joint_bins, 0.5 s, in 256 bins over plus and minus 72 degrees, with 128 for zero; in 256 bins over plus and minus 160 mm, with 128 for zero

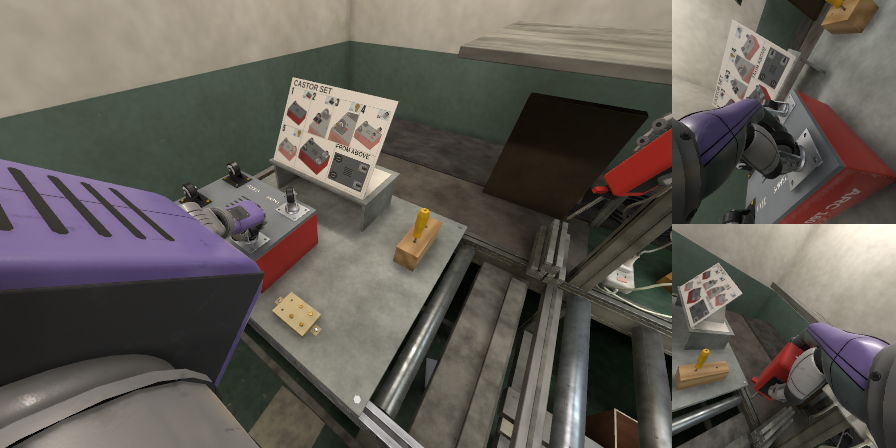R joints 103 44 -76 82 91 -48 -2, 615 -122 467, 27 22 -94, 72 60 35, 35, tips 18 20 125, 23 71 126, 5 70 125, -10 44 56. L joints -35 46 34 124 22 -47 8, 314 498 190, 17 46 -87, -99 6 -16, 25, tips 14 -25 124, 22 -65 125, 5 -66 125, -10 -43 56. Torso joints 528. Base. Head 37 44. Camera 84 50 648, 58 44 -69, 60 -80 0

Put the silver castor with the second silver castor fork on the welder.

128 128 128 128 128 128 128 55 128 128 128 128 128 128 128 128 128 128 128 128 129 128 126 127 127 129 128 27 128 128 128 128 128 128 128 128 128 128 128 128 128 128 128 128 128 128
